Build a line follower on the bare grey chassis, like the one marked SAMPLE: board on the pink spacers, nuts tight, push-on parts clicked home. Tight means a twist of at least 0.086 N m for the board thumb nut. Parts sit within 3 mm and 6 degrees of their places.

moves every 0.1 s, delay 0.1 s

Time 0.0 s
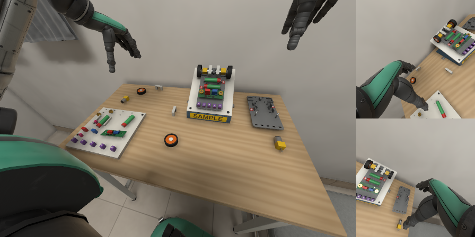C545 R560519336500600500546500589096t515488623i521606624m504606625r487607622l472604602e596512256 L454534360500600500454500411096t515512623i521394624m504394625r488393622l472396602e391539299 E527537

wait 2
R497501501501500502500
R494502502501500505500
R490504503502500507500e503501497
R485506504503500510500e504500496
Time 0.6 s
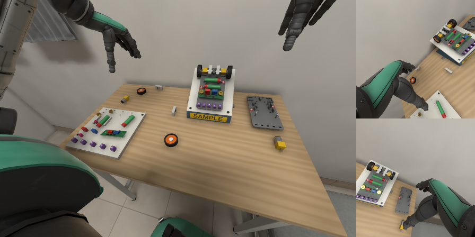C545 R558520336496600501546501589096t515488623i521606624m504606625r487607622l472604602e597513256 L454534361500600500454500411096t515512623i521394624m504394625r488393622l472396602e391539299 E527537

R480506504504500514500e505503496 L500499499
R476507504504500518500e506505496
R473507503503501522500e507504494
R469507502502502526500e508505493
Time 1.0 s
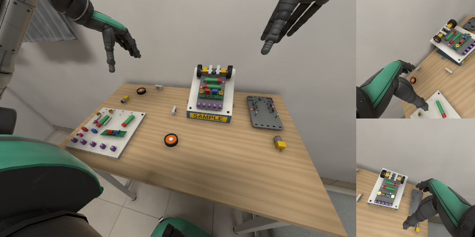C545 R548522338474596507545506589096t515488623i521606624m504606625r487607622l472604602e598513254 L454534360500600500454500411096t515512623i521394624m504394625r488393622l472396602e391539299 E527537

R464504500501503530500e508505493
R462503497499504534500e509508493
R461499495496506538500e510508491
R462493494493508542500e511508489
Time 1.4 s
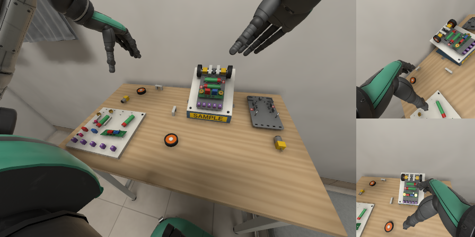C545 R532523338435576509543526587096t515488623i521606624m504606625r487607622l472604602e601515252 L454534360500600500454500411096t515512623i521394624m504394625r488393622l472396602e391539299 E527537

R464488492490509546500e511506488
R469484491486511549500e512509487
R476480492481512552500e511510488
R485478495476513554500e511510487
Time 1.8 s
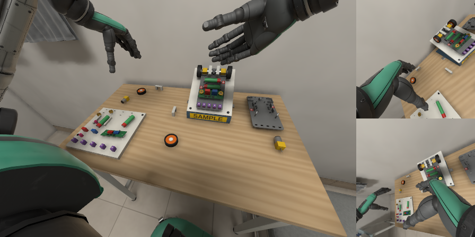C545 R516516335403521514524563574096t515488623i521606624m504606625r487607622l472604602e606518248 L454534360500600500454500411096t515512623i521394624m504394625r488393622l472396602e391539299 E527537

R496475499473514556500e511509486
R507475503469515559500e510509486
R519477508465516561500e510508485
R530477514463516564500e509507486
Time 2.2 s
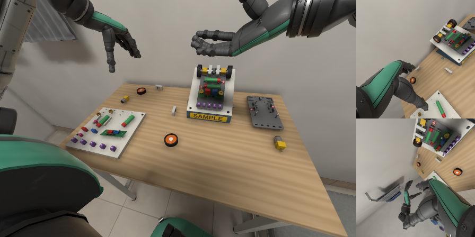C545 R516503337421454540471586541096t515488623i521606624m504606625r487607622l472604602e610522242 L454534360500600500454500411096t515512623i521394624m504394625r487393622l472396602e391539299 E527537

R541479518461516567500
R549483520461515569500
R553489519463515569500e504499491
R554499517465514570500e503496492
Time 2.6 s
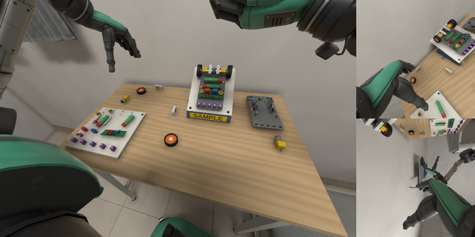C545 R536495346491444583410539517096t515488623i521606624m504606625r487607622l472604602e613523237 L454534360500600500454500411096t515512623i521394624m504394625r488393622l472396602e391539299 E527537

R554509512467515570500e503496492
R552521507470516568500e503497492
R550530501472519566500e503494491
R547534496475522563500e501493494
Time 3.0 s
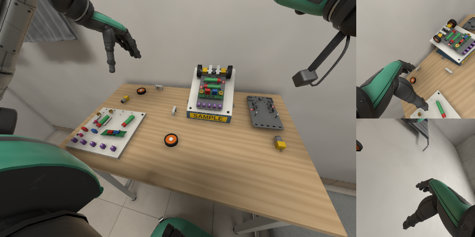C545 R561503351540507592419457539096t515488623i521606624m504606625r487607622l472604602e614522233 L454534360500600500454500411096t515512623i521394624m504394625r488393622l472396602e391539299 E527537

R544534491477525557500e501495495
R541530488480526547500e500492496
R537522485481526537500e499490498
R532516483481523529500e498490500
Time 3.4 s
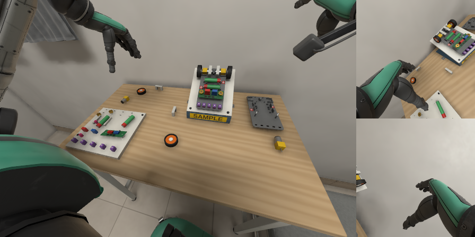C545 R577517347540560569478433571096t515488623i521606624m504606625r487607622l472604602e615519230 L454534360500600500454500411096t515512623i521394624m504394625r488393622l472396602e391539299 E527537

R526510482481520523500e497489502
R520507481482516519500e497490502
R513504480483513516500e497491503
R508501480484510514500e498491503
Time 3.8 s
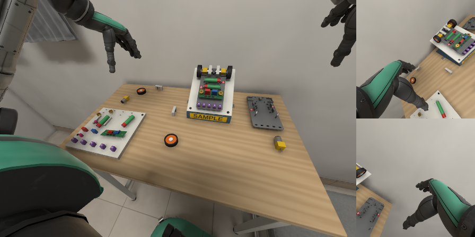C545 R588524338528588538523455586096t515488623i521606624m504606625r487607622l472604602e615516230 L454534360500600500454500411096t515512623i521394624m504394625r488393622l472396602e391539299 E527537

R504501480485508513500e496492502
R501499481486506512500e498493500
R499499482488505511500e498495501
R498497484490504509500e498495501
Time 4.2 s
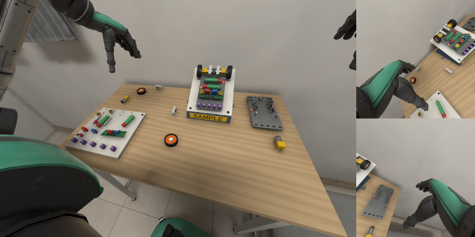C545 R589525328511599513541484590096t515488623i521606624m504606625r487607622l472604602e614513230 L454534360500600500454500411096t515512623i521394624m504394625r488393622l472396602e391539299 E527537

R498497486491503507500e498495501
R498497489493501505500e498495501
R498498492495501504500
R499499495
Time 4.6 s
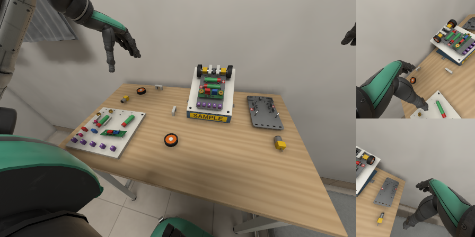C545 R588524323502600502545497589096t515488623i521606624m504606625r487607622l472604602e613510230 L454534360500600500454500411096t515512623i521394624m504394625r488393622l472396602e391539299 E527537

R499499498499500501500
hold
hold
hold
B497504504
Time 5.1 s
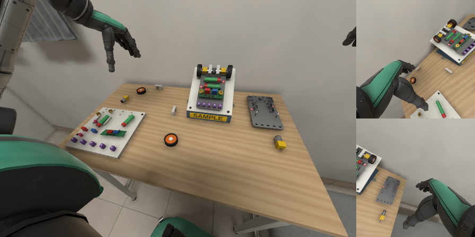C545 R588524321500600500546500589096t515488623i521606624m504606625r487607622l472604602e613510230 L454534360500600500454500411096t515512623i521394624m504394625r488393622l472396602e391539299 E527537

R500500500 B491511511
B484520520
B478527527
B473533533
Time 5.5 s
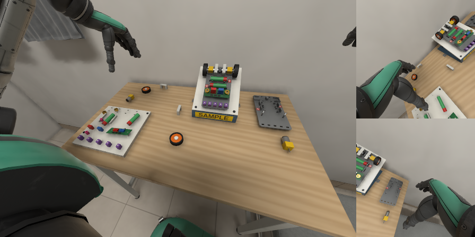C545 R588524321499600500546501589096t515488623i521606624m504606625r487607622l472604602e611510230 L454534360499600500454500411096t515512623i521394624m504394625r488393622l472396602e389538299 E528537

B470535536
B470536536
B472534535
B475530531
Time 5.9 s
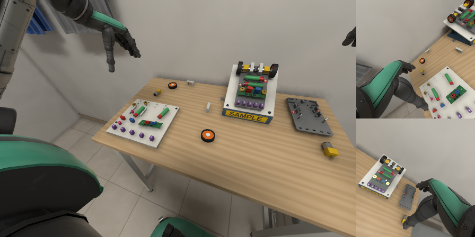C545 R588524321500600500546500589096t515488623i521606624m504606625r487607622l472604602e611510231 L454534360500600500454500411096t515512623i521394624m504394625r488393622l472396602e388539297 E527537

B480524525
B487517516
B494508508
hold
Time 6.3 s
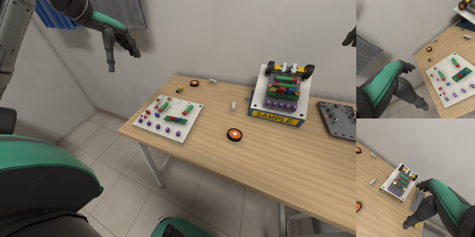C545 R588523321500600500546500589096t515488623i521606624m504606625r487607622l472604602e614510230 L454534360500600500454501411096t515512623i521394624m504394625r487393622l472396602e392539299 E527537

hold
hold
hold
hold
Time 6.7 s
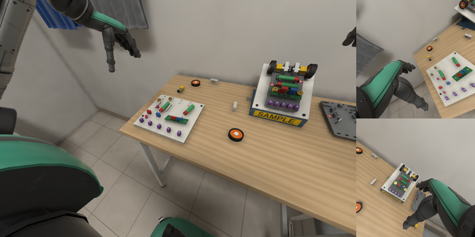C545 R588524321500600500546500589096t515488623i521606624m504606625r487607622l472604602e612510230 L454534360499600500454500411096t515512623i521394624m504394625r488393622l472396602e390539299 E527537

hold
hold
E499500
E485497
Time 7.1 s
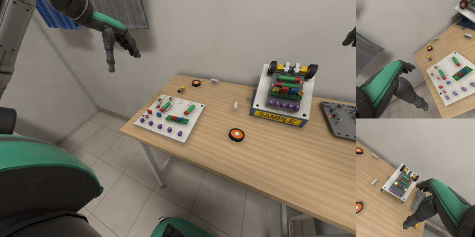C545 R588524321500600500546500589096t515488623i521606624m504606625r487607622l472604602e613510230 L454534360500600500454500411096t515512623i521394624m504394625r488393622l472396602e391539299 E527537

E457490
E422483
E392476
E373472
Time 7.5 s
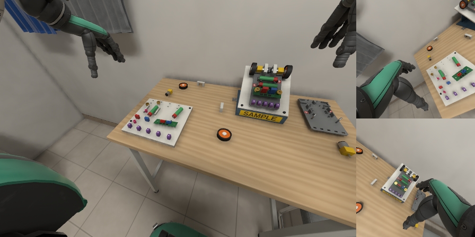C544 R575524332500600500533500594096t515488623i521606624m504606625r487607622l472604602e612510245 L437534352500600500467500406096t515512623i521394624m504394625r488393622l472396602e383539283 E520535

E371472
E385475
E415481
hold
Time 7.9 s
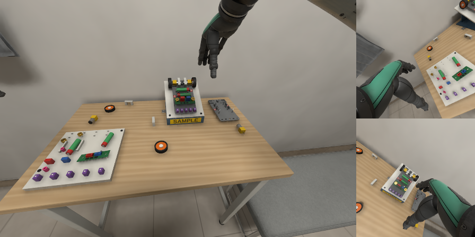C538 R515526355500600500482500598096t515488623i521606624m504606625r487607622l472604602e591512298 L386536304499600500518500402096t515512623i521394624m504394625r488393622l472396602e373541217 E489528

hold
hold
hold
hold
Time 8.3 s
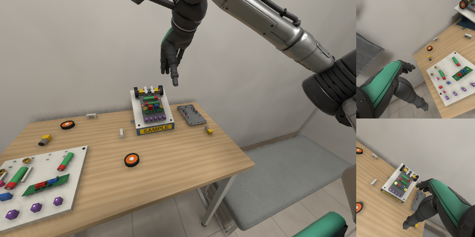C535 R495527355500600500466500594096t515488623i521606624m504606625r487607622l472604602e579513311 L375537284499600500534500406096t515512623i521394624m504394625r488393622l472396602e377542195 E480526

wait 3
Ri499500500m500487500r500495501
Ri497500500m500461491r500472499l501485506
Ri495500500m501444468r501440477l505454502
Ri495500500m502454454r502441452l507437478
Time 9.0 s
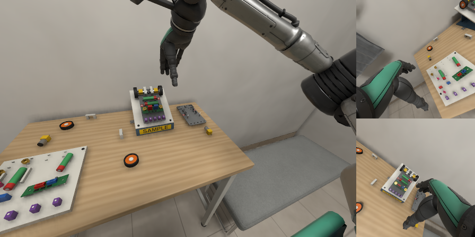C535 R494527355500600500466500594095t515488623i520606624m504590624r487598623l472601604e579513312 L375537284499600500534500406096t515512623i521394624m504394625r488393622l472396602e377542195 E480526

Rm502477460r505466448l506453454
Rm501494479l504481458
Rl501500478
Rr500501497l501500496
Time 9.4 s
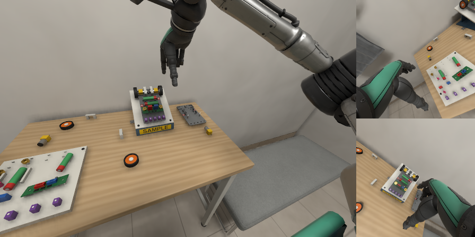C535 R495527355500600500466500594072t515488623i515605624m506544576r490540569l478538567e579513312 L375537284499600500534500406096t515512623i521394624m504394625r488393622l472396602e377542195 E480526

Rl501500498
Rt500502501i500498501l500500498
R492504496500496500500l500500498
R482511492500491500500t500501500i500496501l500500499
R474515489500488500500t500503501i500499501
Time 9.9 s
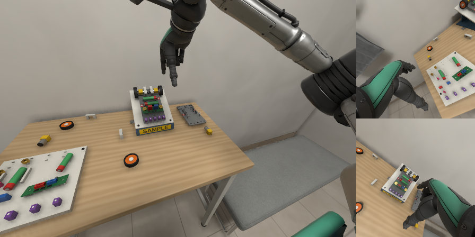C535 R493527355500600500464500593070t515489623i515604624m506544575r490541566l479539560e578513312 L375537284499600500534500406096t515512623i521394624m504394625r488393622l472396602e377542195 E480526

R472517488500487500500t500516503i500487503m500500498r500500498l500501498
R470518487500487500500t500505501i500496501m500500499r500499500l500501500
R469519487500487500500t500509502i500489502m500500499r500500499l500500499
R468518486500487501500t500493499i500509498m500500501r500500501l500500501e485504505
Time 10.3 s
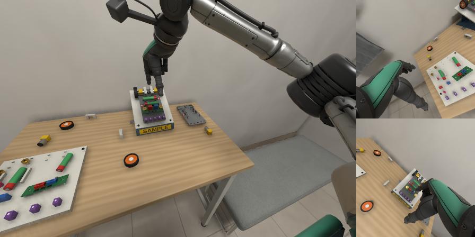C535 R482534350501600500447500585054t515500626i515592627m506544573r490540565l479539559e573516314 L375537283499600500534500406096t515512623i521394624m504394625r488393622l472396602e377542195 E480526

R468519486500487501500t500500499i500506498
R469518486501487500500t500498499
R469519487501487500500t500502499i500500499
R470518488500487501500t500502499i500497499
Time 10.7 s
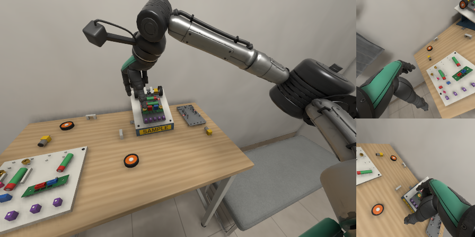C535 R468543344501600500432500573058t515498625i515597626m506544574r490540566l478539560e566519317 L375537284499600500534500406096t515512623i521394624m504394625r488393622l472396602e377542195 E480526

R471518487500487501500t500504500i500495500
R472517487500487500500t500504500i500496500
R472516488500487500500t500505500i500495500e482505502
R472516488500486501500i500495500
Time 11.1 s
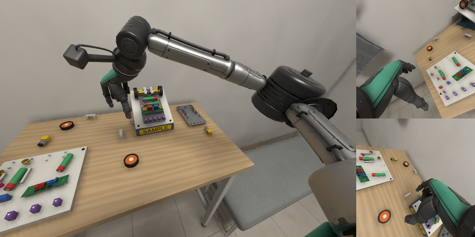C535 R456550339501600501419500559052t515501625i515592626m506544574r490540566l478539560e557523319 L375537284499600500534500406096t515512623i521394624m504394625r488393622l472396602e377542195 E480526

R473516488500487501500t500504500i500495500
R474516488500487501500t500504500i500495500
R474515489501487500500t500505500i500495500
R475515489501487500500i500495500
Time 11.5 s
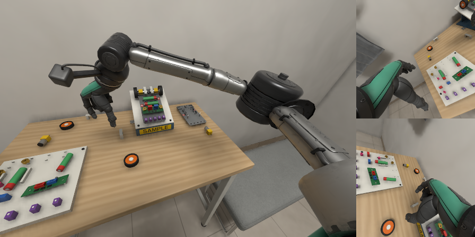C535 R444557334500600501409500542044t515506625i515586625m506544574r490540566l478539560e549526319 L375537284499600500534500406096t515512623i521394624m504394625r488393622l472396602e377542195 E480526

R475514489500487501500t500504500i500495500
R475515489500487501500t500504500i500495500
R475514489500487501500t500505500i500495500
R474515489500487501500t500509500i500495500
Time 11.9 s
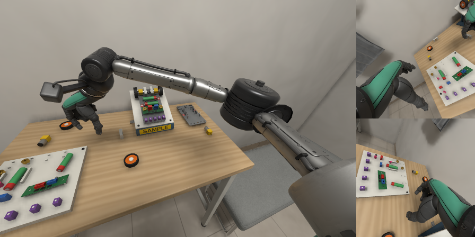C535 R433564330500600501403500524036t515511625i515580625m506544574r490540566l478539560e540530318 L375537284499600500534500406096t515512623i521394624m504394625r488393622l472396602e377542195 E480526

R473516488500487501500t500504500i500495500e474508494
R472518487501487500500t500503500i500495500e472507491
R471518488501487500500t500504500i500495500e470509489
R473519488500487501500i500495500
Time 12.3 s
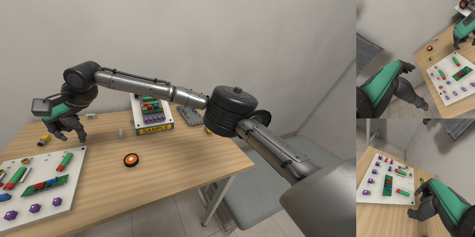C535 R422571325500600501400500505027t515517625i515574626m506544574r490540566l478539560e529534315 L375537283499600500534500406096t515512623i521394624m504394625r488393622l472396602e377542195 E480526

R477523489500487501500t500505500
R483524492501490501500t499505500e482505491
R489526495t500506499i500494499l500500499e489503494
R495519499t500501500i500499500l501500500
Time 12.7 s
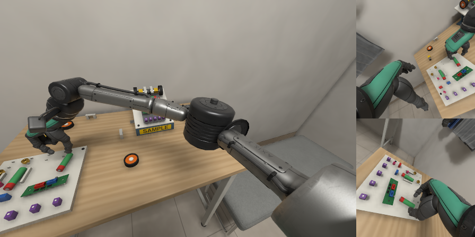C535 R412578321499600501401500488020t515522625i516570626m506544574r490540566l478539560e518538311 L375537283499600500534500406096t515512623i521394624m504394625r488393622l472396602e377541195 E480526

R498508499t500501500i499500500
R500501500500500500500
hold
hold
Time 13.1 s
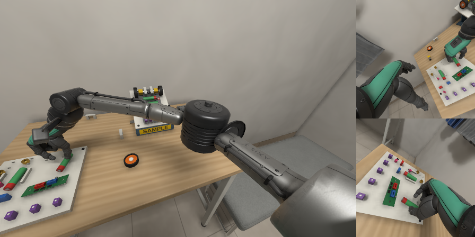C535 R410585320499600502401500486016t515525624i515568625m506544574r490540566l479539560e516539310 L375537284499600500534500406096t515512623i521394624m504394625r488393622l472396602e377542195 E480526

R500505501499500500500
R500513503498501500500
R500517503
R500516502
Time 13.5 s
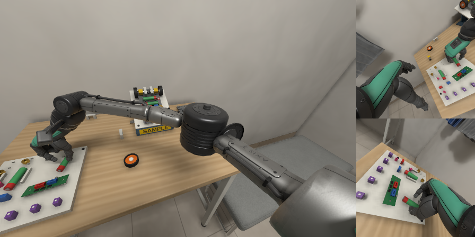C535 R410588321499600501401499486016t515525624i515568625m506544574r490540566l479539560e516541309 L375537284499600500534500406096t515512623i521394624m504394625r488393622l472396602e377542195 E480526

R500511500
hold
hold
Rt500501500i500499500
Rt500505500i500495500
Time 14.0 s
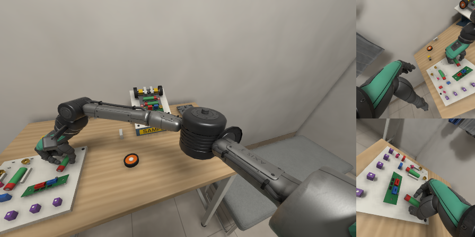C535 R410592321499600500401499487016t515525624i515568625m506544574r490540566l479539560e516543309 L375537284499600500534500406096t515512623i521394624m504394625r488393622l472396602e377542195 E480526

hold
Rt500505500i500495500
Rt500504500i501494500
Rt500504500
